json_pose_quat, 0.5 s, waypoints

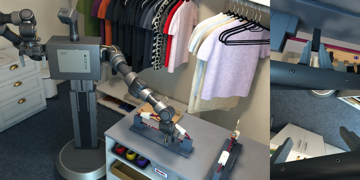R 336 -191 510, 0 0 -100, 0 100 0, 110. L 470 668 91, -49 38 -78, -60 -80 0, 17. Base. Camera 1628 330 1111, -86 6 -51, 4 100 4
{"right": {"position": [0.336, -0.191, 0.510], "rotation": [0.001, 0.000, 1.000, 0.001], "gripper": 0.110}, "left": {"position": [0.470, 0.668, 0.091], "rotation": [0.106, -0.896, 0.299, 0.310], "gripper": 0.017}, "base": [0.000, 0.000, 0.000]}

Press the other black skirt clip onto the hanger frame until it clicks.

{"left": {"position": [0.470, 0.669, 0.088], "rotation": [0.104, -0.894, 0.304, 0.313], "gripper": 0.032}}
